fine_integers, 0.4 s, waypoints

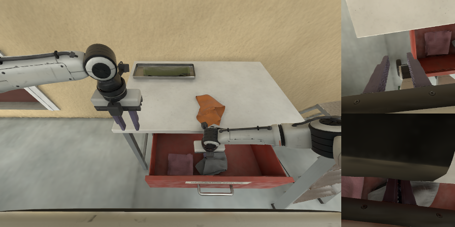R 408 -192 630, 11 -14 -98, -2 -99 14, 3. L 409 152 912, 0 0 -100, 0 -100 0, 41. Base. Head 0 52. Camera 145 0 1328, 62 0 -79, 0 -100 0
40814,-19203,62967,29926,-210,1660,282,40927,15184,91223,31378,-66,-76,4067,0,0,0,16,9066

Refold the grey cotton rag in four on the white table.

38982,-20600,70192,31040,-144,1405,553,40925,15173,91237,31380,-65,-74,4067,-6,0,-1,16,9085
